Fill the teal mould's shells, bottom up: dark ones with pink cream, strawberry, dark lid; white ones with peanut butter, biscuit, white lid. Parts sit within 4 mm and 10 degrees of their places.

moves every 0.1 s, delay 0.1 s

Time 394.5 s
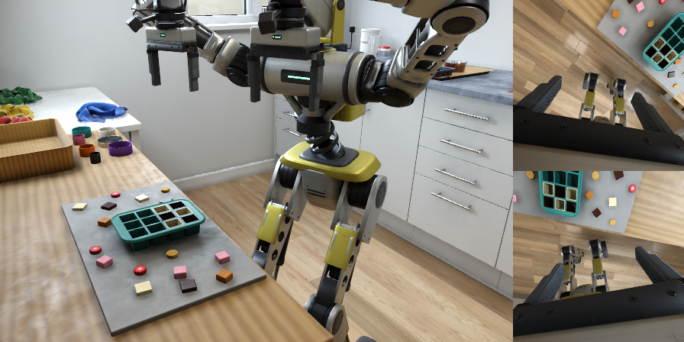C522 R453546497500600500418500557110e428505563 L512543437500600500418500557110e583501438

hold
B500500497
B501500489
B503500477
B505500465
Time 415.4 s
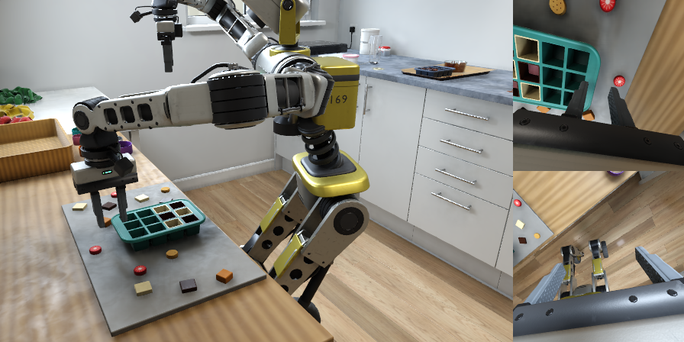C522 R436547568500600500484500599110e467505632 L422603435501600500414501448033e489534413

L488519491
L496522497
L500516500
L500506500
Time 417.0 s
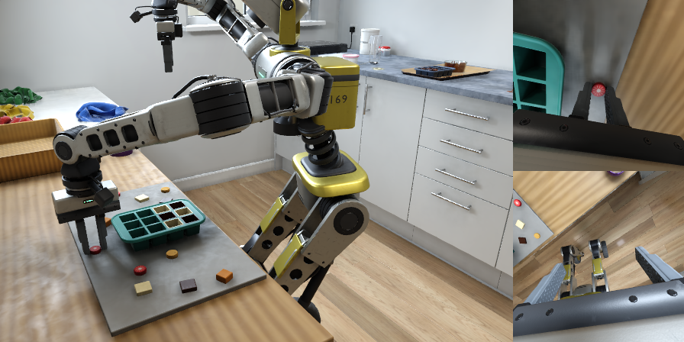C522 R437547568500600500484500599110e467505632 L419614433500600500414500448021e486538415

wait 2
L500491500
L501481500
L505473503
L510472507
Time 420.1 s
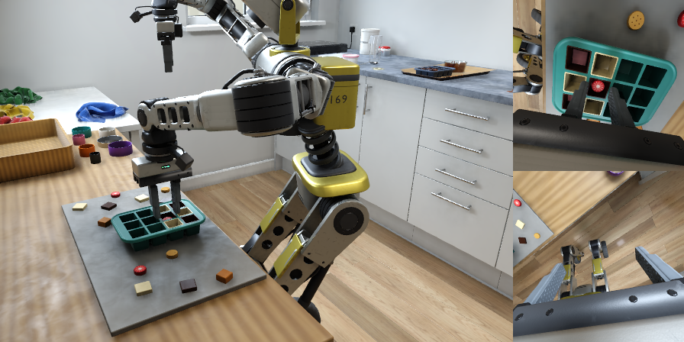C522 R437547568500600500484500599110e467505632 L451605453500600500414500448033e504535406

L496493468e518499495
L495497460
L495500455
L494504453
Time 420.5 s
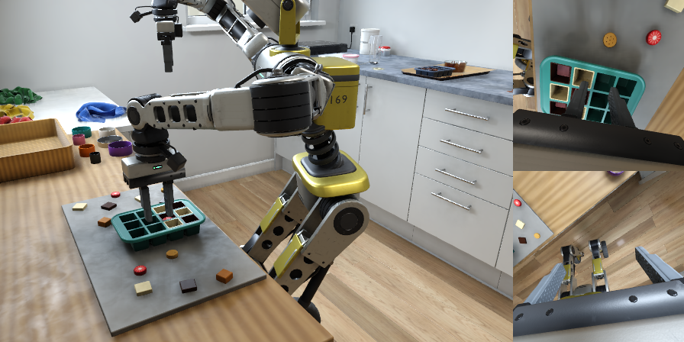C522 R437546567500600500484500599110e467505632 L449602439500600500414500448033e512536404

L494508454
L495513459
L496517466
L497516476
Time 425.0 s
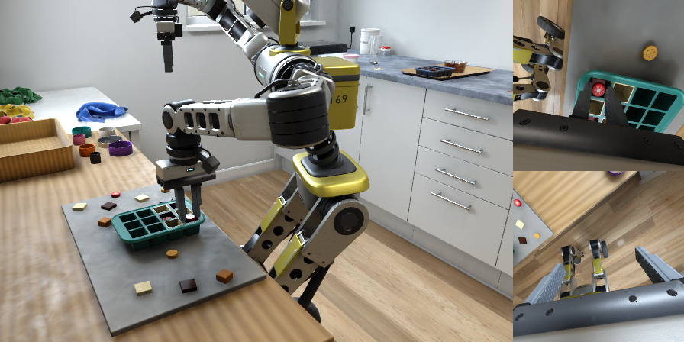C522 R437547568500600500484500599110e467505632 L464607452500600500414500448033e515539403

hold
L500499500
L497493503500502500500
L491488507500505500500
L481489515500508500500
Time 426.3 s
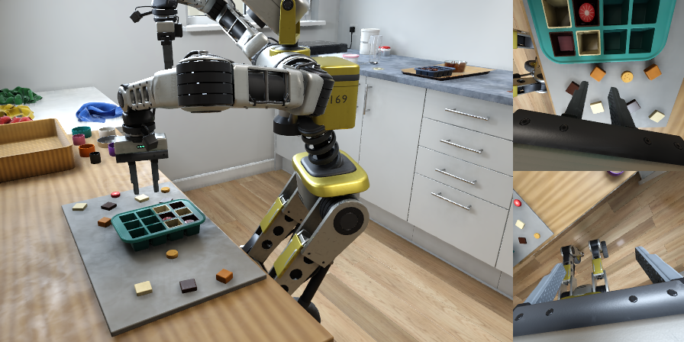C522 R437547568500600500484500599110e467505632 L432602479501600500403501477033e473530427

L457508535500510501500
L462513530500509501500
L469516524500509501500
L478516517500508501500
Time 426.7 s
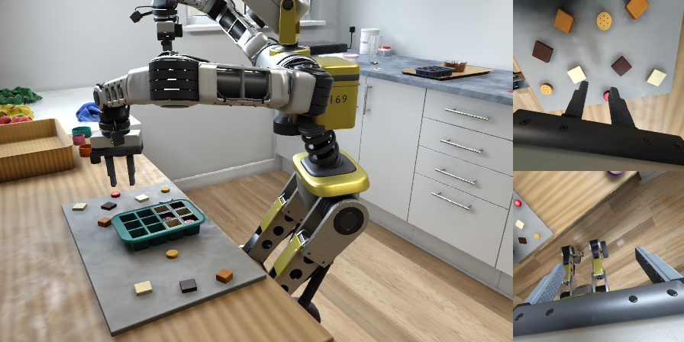C522 R436547568500600500484500599110e467505632 L415606493501600499400501491033e461535444

L487513510500506501500
L494507504
L498503500500501500500
hold
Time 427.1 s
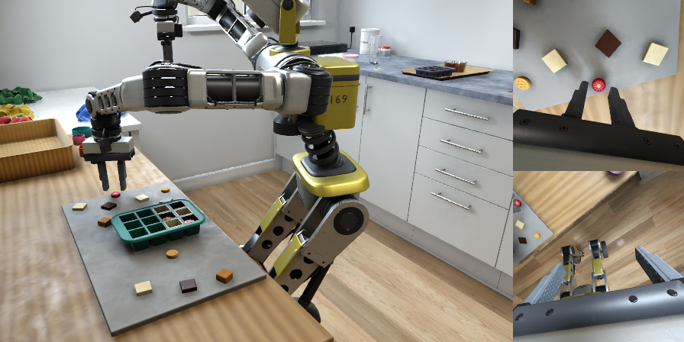C522 R437547567500600500484500599110e467505632 L410611497500600499400500498033e459538448

hold
L500505499
L501510499
L501510499
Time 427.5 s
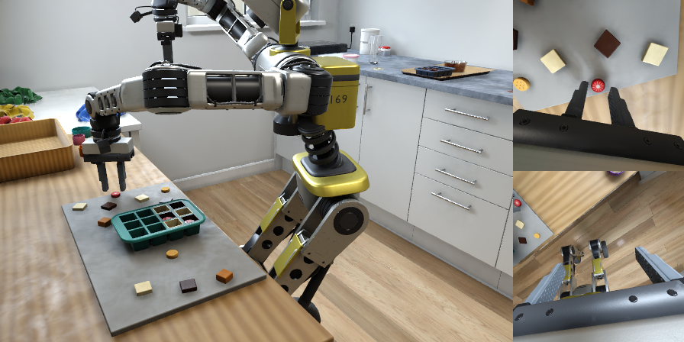C522 R437547568500600500484500599110e467505632 L410612497500600499400500498033e459539448

hold
L500501500
L500500500500500500486
hold
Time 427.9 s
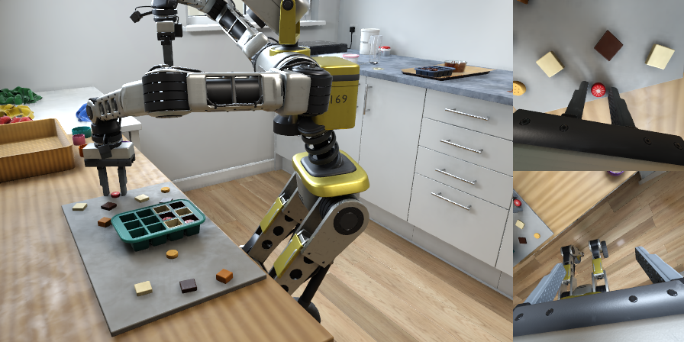C522 R437547568500600500484500599110e467505632 L410614497500600499400500498033e459540448

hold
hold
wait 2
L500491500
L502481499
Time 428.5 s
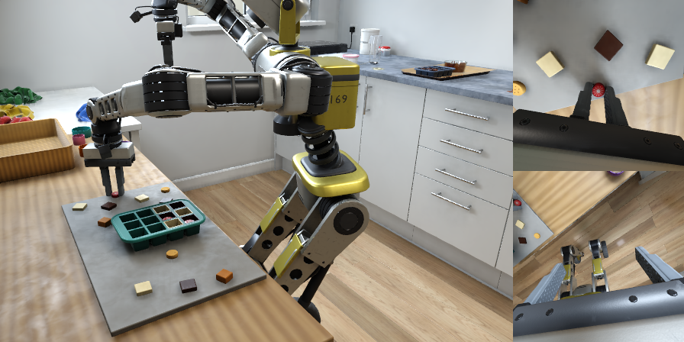C522 R437547568500600500484500599110e467505632 L410614497501600499400500498020e459539448

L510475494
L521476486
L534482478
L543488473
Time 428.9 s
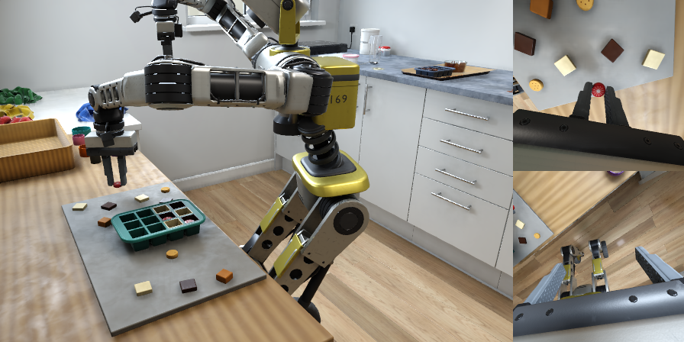C522 R436547568500600500484500599110e467505632 L416604493500600499400500498021e464533438

L547495470e532490460
L548499469e535492462
L548501469
L547502470
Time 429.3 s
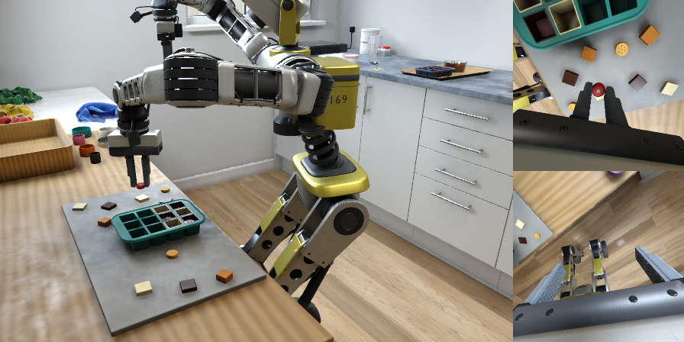C522 R437547568500600500484500599110e467505632 L438602478500600499400500498020e479530421

L542503473
L535504478
L524504485
L515503491
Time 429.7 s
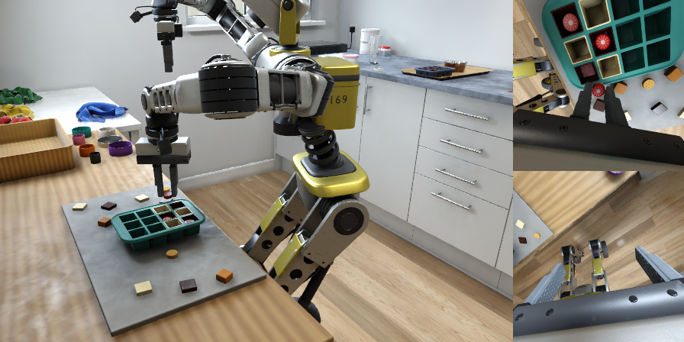C522 R437546567500600500484500599110e467505632 L452603469500600500400500498020e493532411

hold
L502501499
hold
hold
L500504499
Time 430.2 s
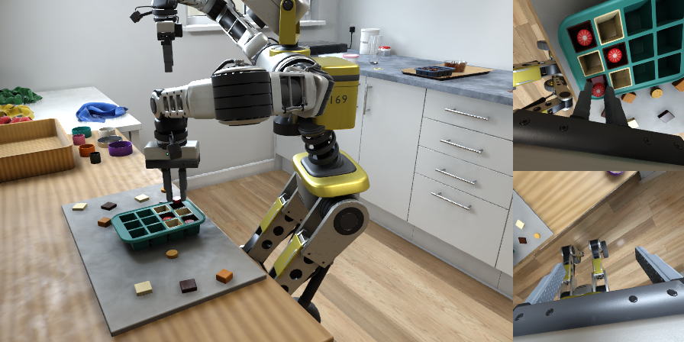C522 R437547568500600500484500599110e467505632 L455604468500600499400500498020e495532410

L500507498
L500507498
L500505499500500500516
hold
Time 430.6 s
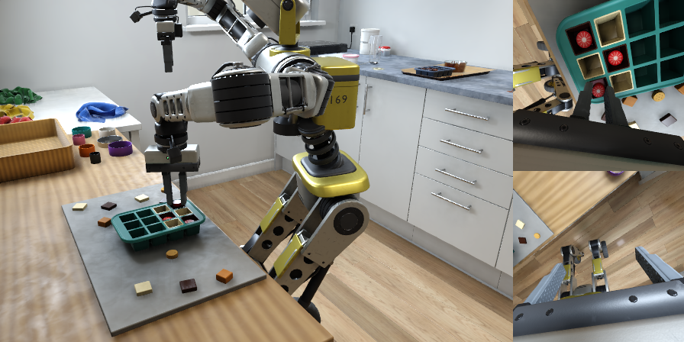C522 R437547567500600500484500599110e467505632 L455606467501600499400501498022e495534410

hold
hold
L500499501
L498493504500502500500
L494488510500504500500
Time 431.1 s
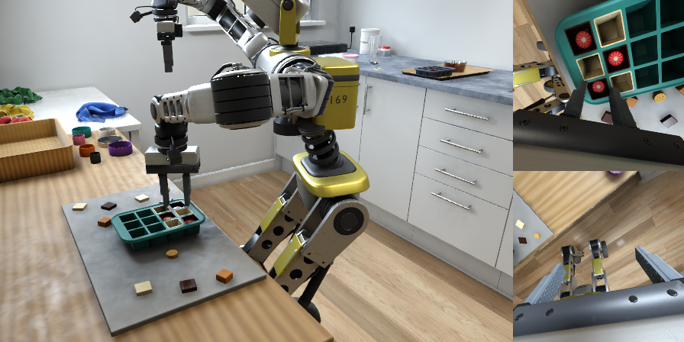C522 R437547567500600500484500599110e467505632 L455606468501600499400501499036e494533410

L488492521500506500500
L482501531500508500500e466492522
L480511534500508500500
L482516532501508500500
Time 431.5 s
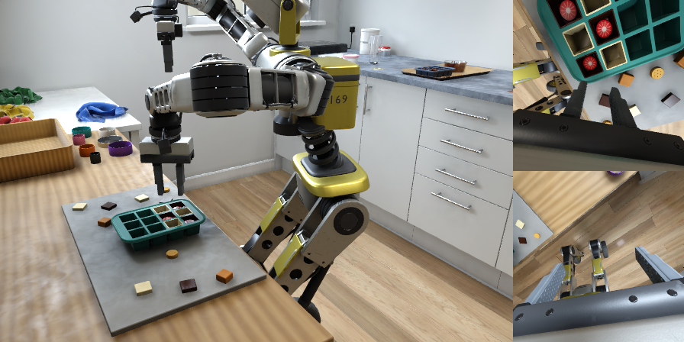C522 R436546568500600500484500599110e467505632 L448605479500600499400501510036e482531419

L487516524501506500500
L492513515500505501500
L496507507
hold
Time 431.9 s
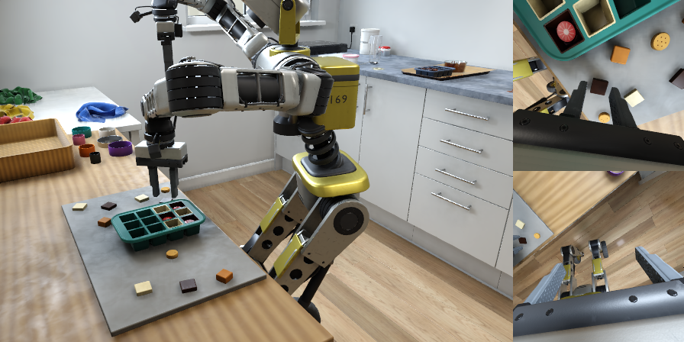C522 R436547568500600500484500599110e467505632 L444611486500600499401500517036e474533425

hold
L499506500
L499511501500499500500
L500510501
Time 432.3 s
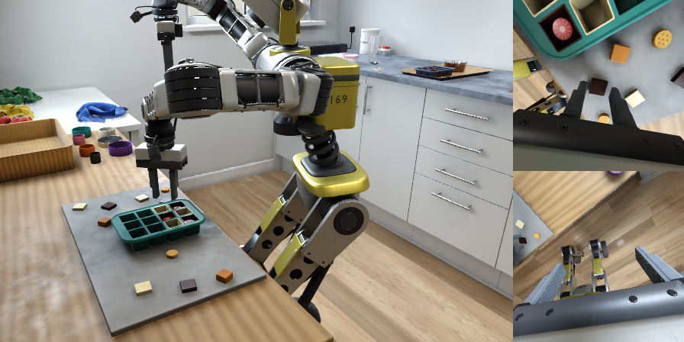C522 R437547568500600500484500599110e467505632 L444613487500600499401500516036e474535426

L500505500
hold
hold
L500500500500500500488
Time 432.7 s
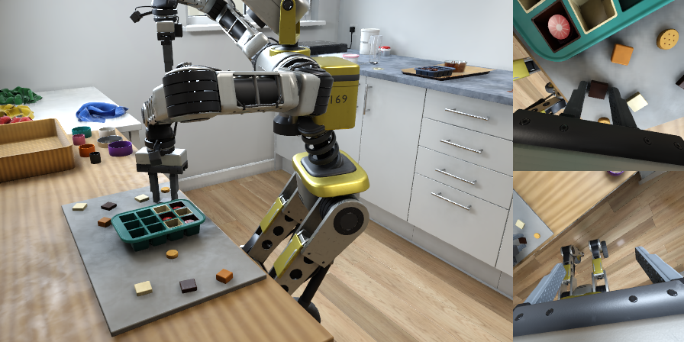C522 R437547568500600500484500599110e467505632 L444614487500600499401500516036e473535426

hold
hold
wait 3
L500490500500498500500
L501481499500496500500
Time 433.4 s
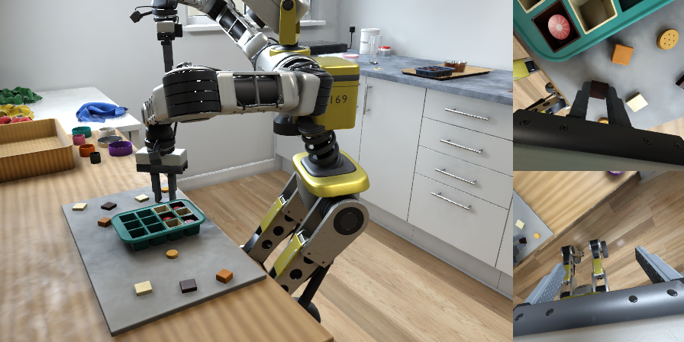C522 R437547568500600500484500599110e467505632 L444614487500600499401500516026e474535426

L505476492500492500500
L510476483500488500500
L516481474500485500500e529490477
L520488467500484500500e535495475
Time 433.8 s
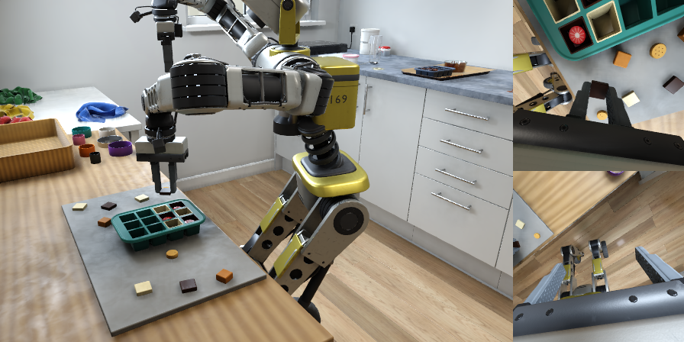C522 R436547568500600500484500599110e467505632 L447604482500600499400500502026e482530419

L522495463500483499500e540501473
L522499462500483499500
L522501463500483500500
L522502464500483500500
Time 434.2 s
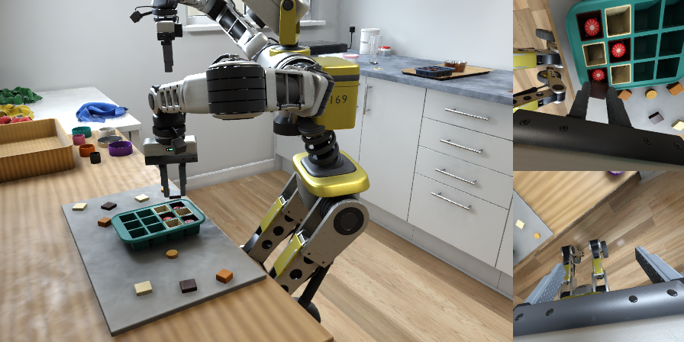C522 R437546567500600500484500599110e467505632 L456602466500600500403500477026e500533408

L519503468500483500500
L515503473499484500500
L511503482499487499500
L507503489500490499500
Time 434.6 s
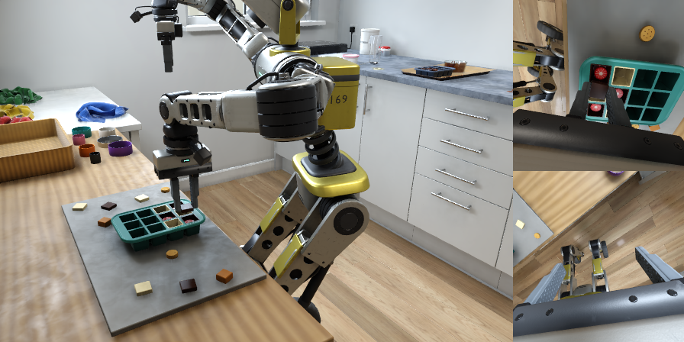C522 R437547567500600500484500599110e467505632 L463603453500600500411500454026e515538403

L503502495
hold
L500500500499500500500
hold
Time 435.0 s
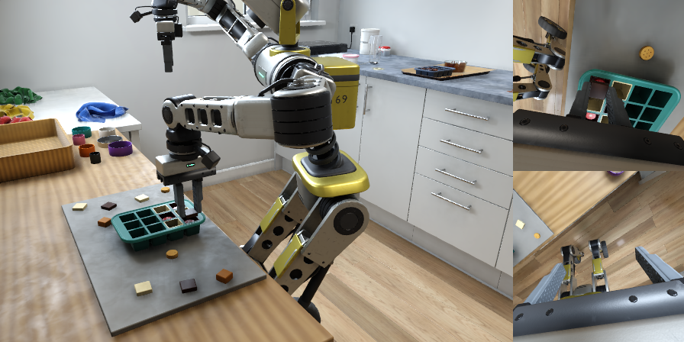C522 R437547568500600500484500599110e467505632 L464604451501600500414500448026e516538403

hold
L499503500
L499506500
L499507500
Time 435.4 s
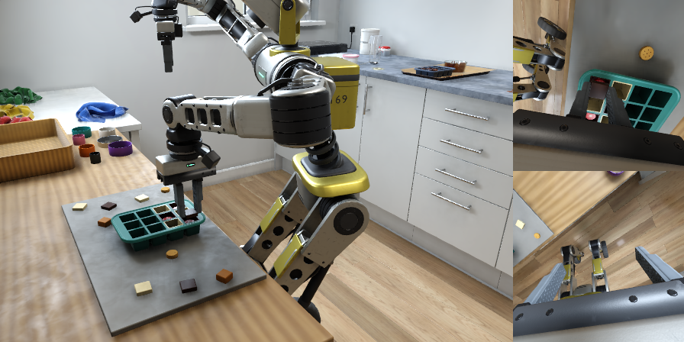C522 R437547568500600500484500599110e467505632 L464605451500600499414500448026e516538403

L500505500500500500510
hold
hold
hold
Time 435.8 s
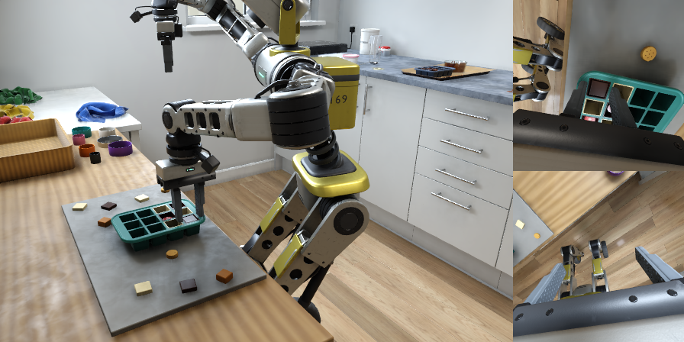C522 R437547568500600500484500599110e467505632 L464607451501600499414500448036e515539403

L500499500
L501493496500501500500
L502488489500503500500
L503489475500504500500
L504494461500505500500
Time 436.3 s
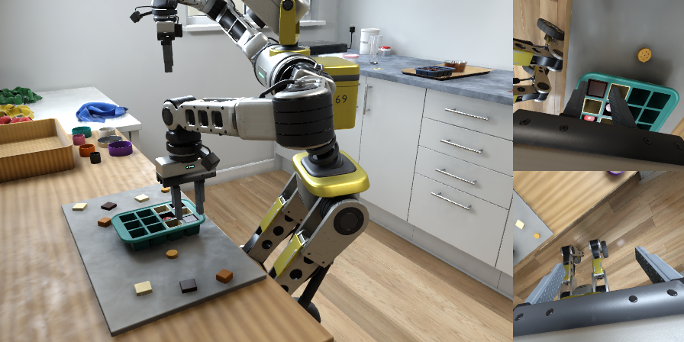C522 R437547568500600500484500599110e467505632 L465603446500600499413500452036e521540402

L506498451500506500500
L507500446500506500500
L508504443500505500500
L507508444500505500500
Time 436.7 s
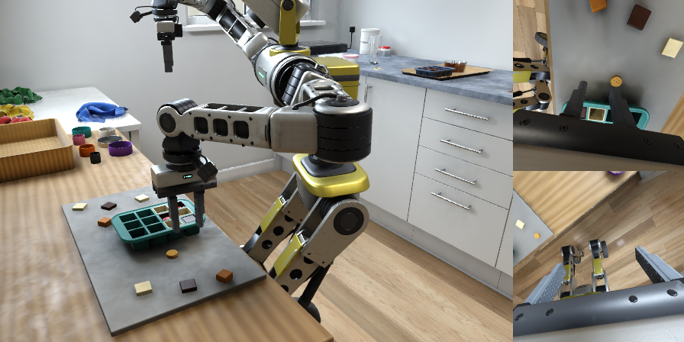C522 R437547568500600500484500599110e467505632 L467602427500600500409500458036e536546402

L507513451500506500500
L505516459499506500500
L503516471499505500500
L502513483499504500500e501503501
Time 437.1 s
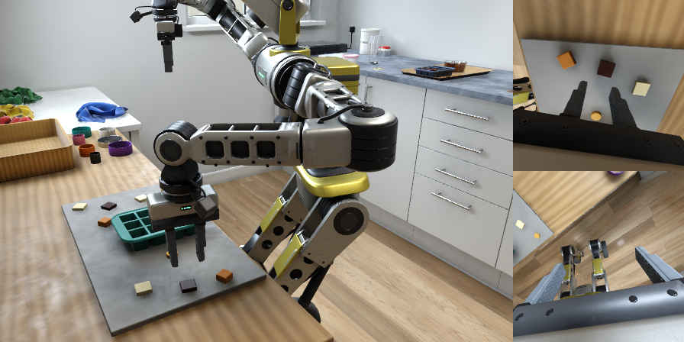C522 R437547568500600500484500599110e467505632 L470608407500600500406500465036e541547403

L501507493e501503501
L500502498e500503501
hold
hold
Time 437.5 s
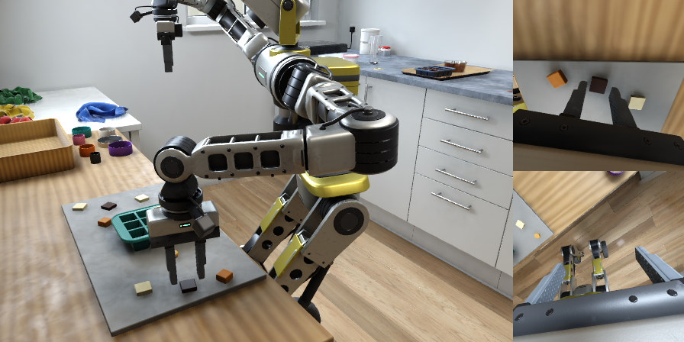C522 R437546567500600500484500599110e467505632 L470611404500600500405500468036e542548403

L500506500
L500512500500499500500
L500510500
L500504500
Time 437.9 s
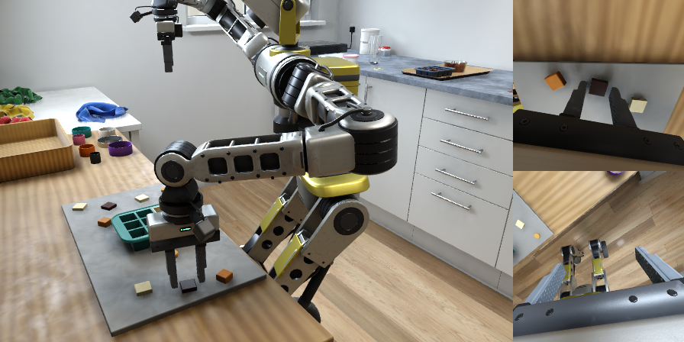C522 R437547567500600500484500599110e467505632 L470614404500600499406500467036e541548403

L500501501
hold
L500500500
L500500500500500500488
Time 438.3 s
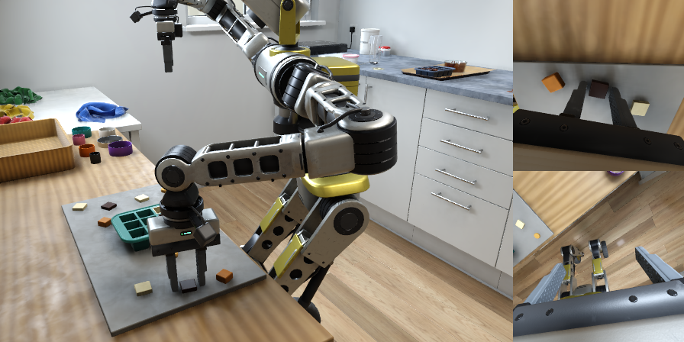C522 R437547568500600500484500599110e467505632 L470614404500600499406500467036e541548403

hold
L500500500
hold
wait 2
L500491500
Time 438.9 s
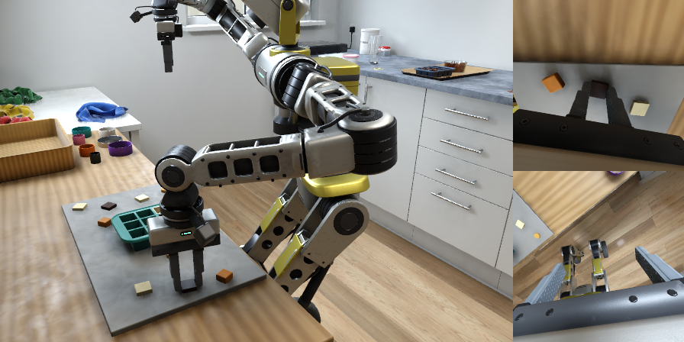C522 R437547568500600500484500599110e467505632 L470614404500600499406500467026e541548403

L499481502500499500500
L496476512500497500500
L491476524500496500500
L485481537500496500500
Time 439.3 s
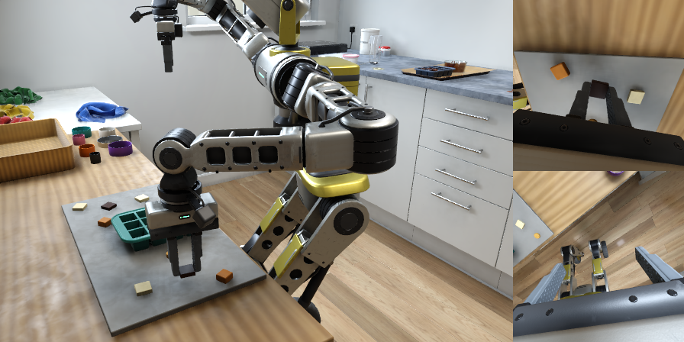C522 R437546567500600500484500599110e467505632 L468605409500600499407500464026e540547403

L482487547500495499500
L481494552500495499500
L480499554501495500500
L480501554501495501500e456481503
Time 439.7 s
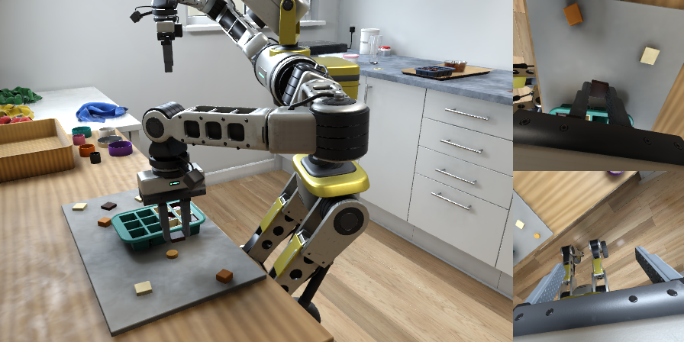C522 R437546567500600500484500599110e467505632 L459602433501600499410500456026e526542402

L481501552501495500500e454478506
L483502546500495500500e457482508
L486504538500495500500
L490504527501496500500
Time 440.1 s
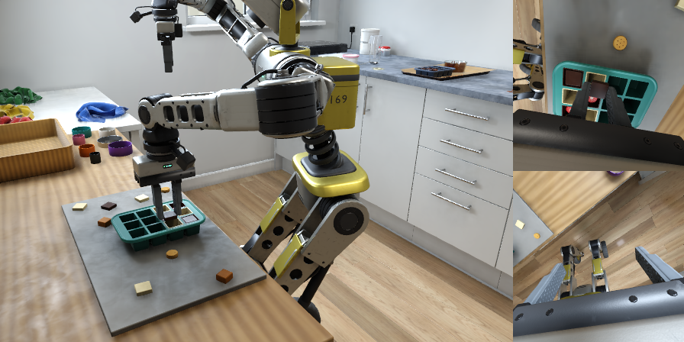C522 R436547568500600500484500599110e467505632 L453603450501600499413500451026e507534405

L494503516501497501500
L497501507
hold
hold
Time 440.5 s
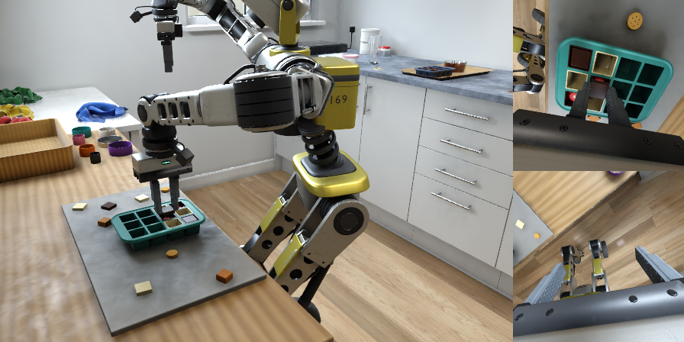C522 R437547567500600500484500599110e467505632 L452604455500600500414500448026e503534407

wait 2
L500504500
L500507499
L500507499
L500505500500499500510
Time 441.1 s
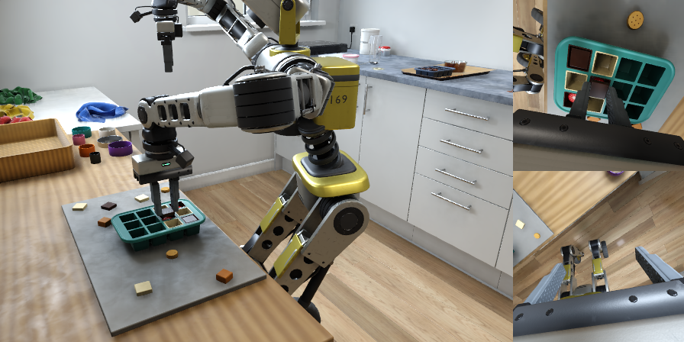C522 R437547568500600500484500599110e467505632 L452606454500600500414500448026e503534406

hold
L500501500500500500500
hold
L499499500
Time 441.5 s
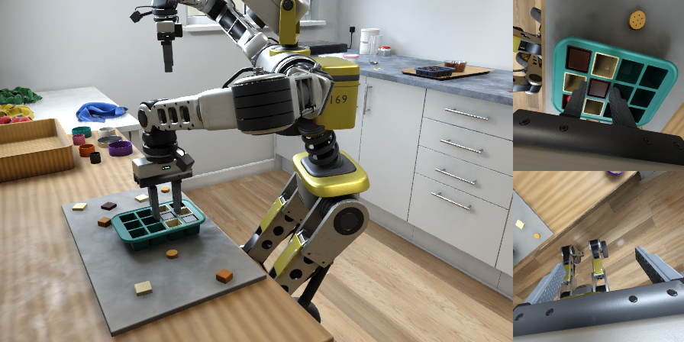C522 R437547568500600500484500599110e467505632 L452607455500600500415500448036e503535406

L497493502500497500500
L492487505500493500500
L483489511500490500500
L473494517500488500500
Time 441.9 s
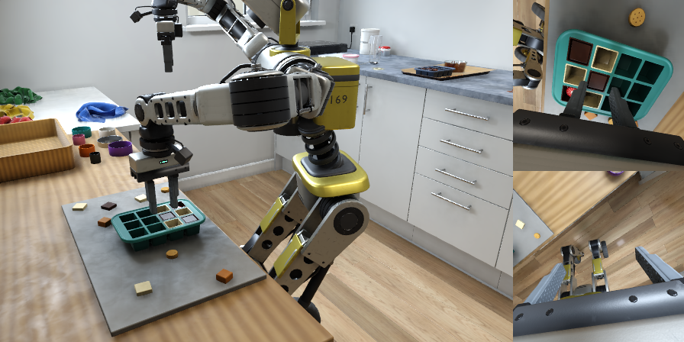C522 R437546567500600500484500599110e467505632 L448603457500600500420500441036e499533408

L466498522500488499500
L462499524500487500500
L461500524500487500500e462494527
L461501524500487500500
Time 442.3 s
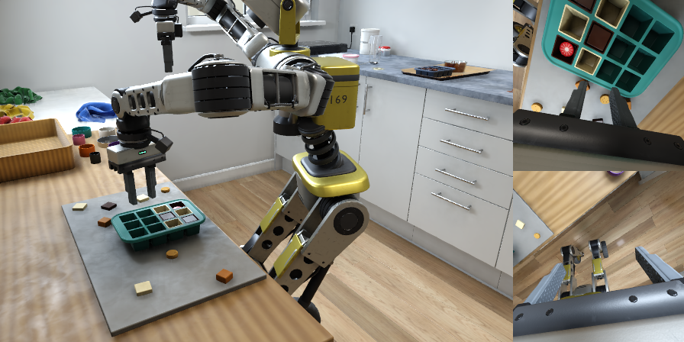C522 R437547567500600500484500599110e467505632 L433602467501600500432501426036e483530418

L460504525500487501500
L461508524500487501500
L466513521500487501500
L472516518500488500500
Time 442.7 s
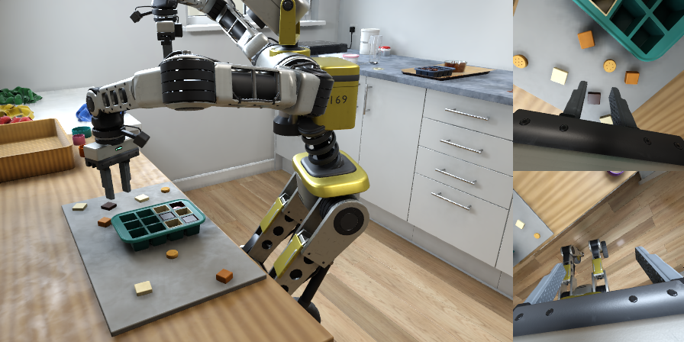C522 R436547568500600500484500599110e467505632 L417605477501600500448500415036e469532431

L480516512500490500500
L488513507500493501500
L495507503500496501500
hold
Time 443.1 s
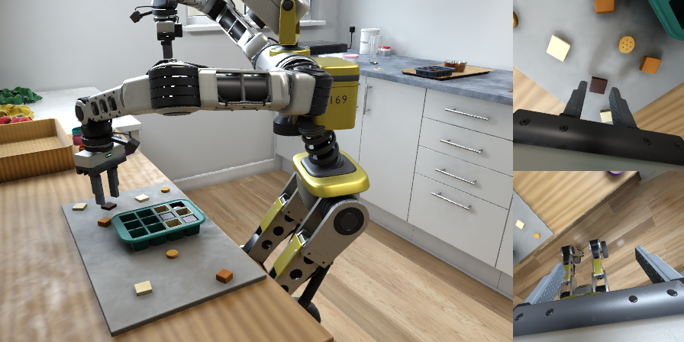C522 R437546567500600500484500599110e467505632 L411611481501600500458500409036e464536438

hold
L500506500500499500500
L499511500
L500510500500499500500
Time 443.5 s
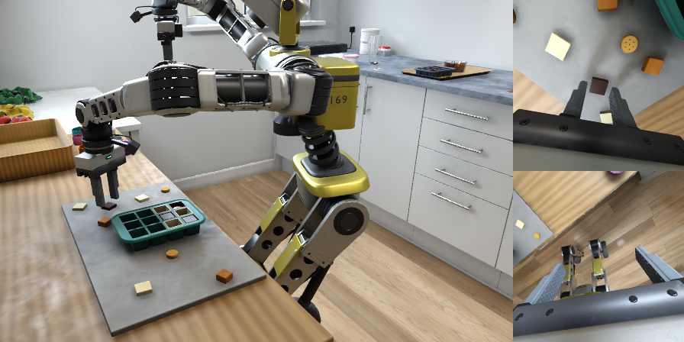C522 R437547568500600500484500599110e467505632 L410613481501600500459500409036e464537438

L500505500
hold
hold
L500500500500500500488
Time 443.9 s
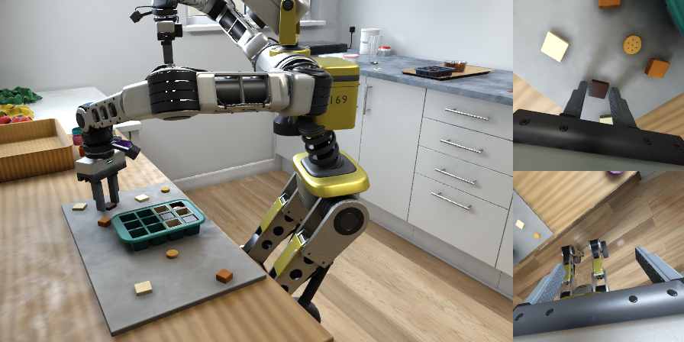C522 R437547568500600500484500599110e467505632 L410614481501600500459500409036e464538438

hold
hold
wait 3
L500490500500502500500
L502481500500504500500
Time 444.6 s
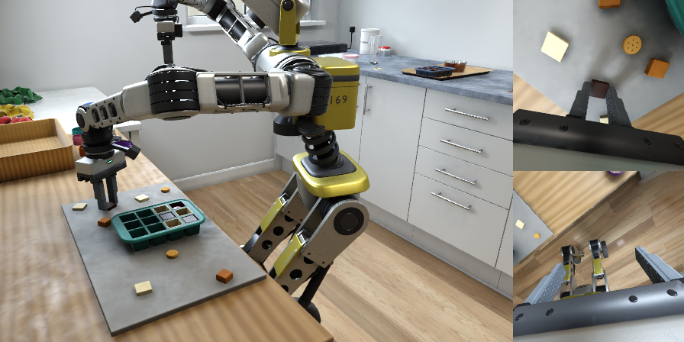C522 R437547568500600500484500599110e467505632 L411614481501600500459500409026e464537438

L510475498500507500500
L521476494500510500500
L533481489500513500500e522484475
L542488487500514500500e527487471
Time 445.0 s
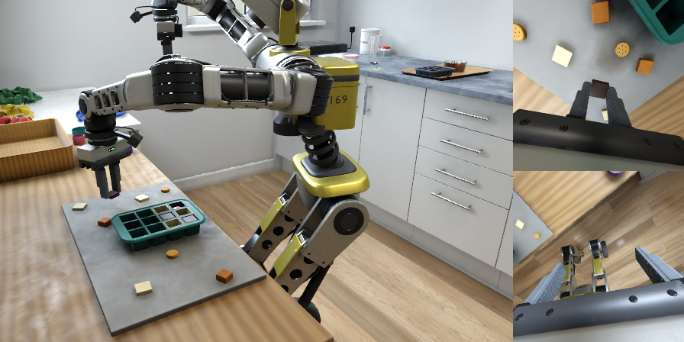C522 R436547568500600500484500599110e467505632 L419603478500600500446500416026e470531431

L546494486500514500500e529492471
L547499486500515499500
L547501486500515499500
L546502486500514499500
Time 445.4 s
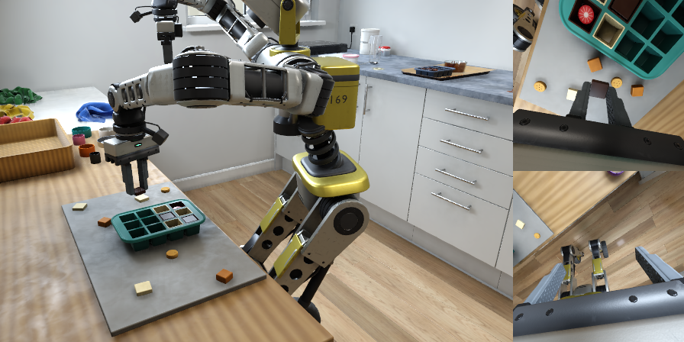C522 R436547568500600500484500599110e467505632 L438602472500600500429500429026e483529418

L541503487500514500500
L534504490500514500500
L524504493500512499500
L514503496500509499500
